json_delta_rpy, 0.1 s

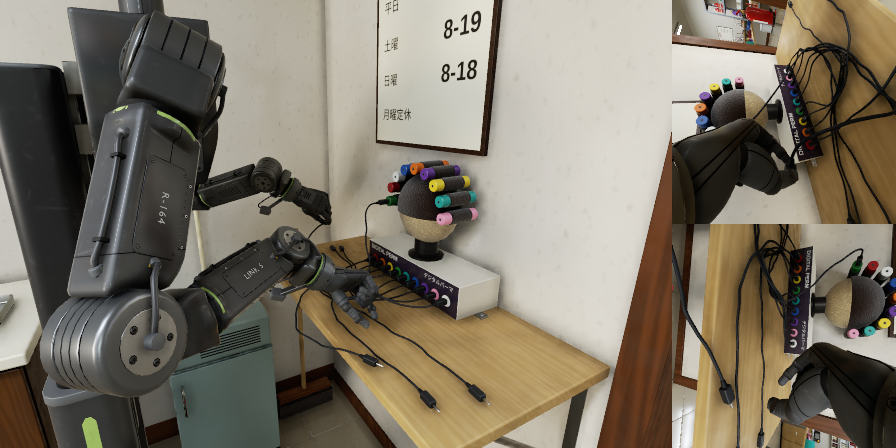R 360 -195 83, 35 -58 -73, 85 52 0, 10, tips 13 24 104, 13 55 105, 5 37 62, -8 34 56, -18 33 50. L 451 182 155, 58 37 -73, -54 84 0, 2, tips 13 -29 104, 14 -50 105, 6 -38 53, -9 -36 47, -18 -35 43. Base. Camera 43 -704 444, 43 86 -29, 89 -45 -2

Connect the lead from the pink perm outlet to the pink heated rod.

{"right": {"position": {"x": -1.2, "y": -1.3, "z": -10.1}, "rotation": {"roll": 0.0, "pitch": 0.0, "yaw": -0.5}}, "left": {"position": {"x": -0.2, "y": -21.4, "z": 6.2}, "rotation": {"roll": 0.2, "pitch": 0.2, "yaw": -2.8}, "grip": 0.00}}
